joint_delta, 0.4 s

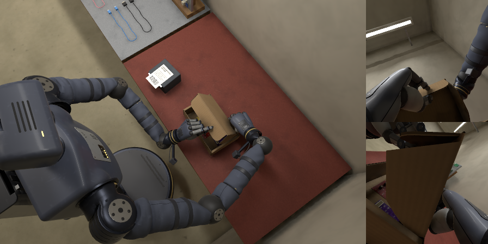R joints 47 29 -45 55 106 -67 -91, 620 -157 55, 16 33 -93, 4 94 34, 0, tips 14 43 122, 17 53 124, 6 44 68, -9 40 60, -21 40 54. L joints 42 6 -103 78 -90 -82 127, 490 -136 151, 90 -44 -4, -4 0 -100, 0, tips 14 -41 123, 16 -67 129, 7 -45 63, -10 -42 56, -22 -42 51. Torso joints 713. Base. Camera 263 -318 1115, 16 27 -95, 80 -60 -4

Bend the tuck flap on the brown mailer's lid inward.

R496503500507500501499500t502503499i501495498m500500495r499501496l500501498 L484516513611560495373505t501509500i500500497m500500502r500501502l500501501
